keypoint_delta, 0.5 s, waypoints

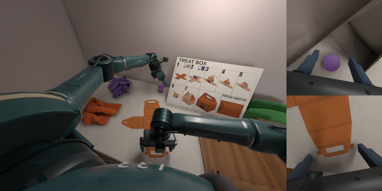R 58 472 181, 1 100 0, 100 -1 1, 110. L 142 422 613, 48 87 14, 28 0 -96, 72. Base. Camera 510, 0 67 74, 100 0 0

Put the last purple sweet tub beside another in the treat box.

R500500500 L499552500501500501501500500 B500500500
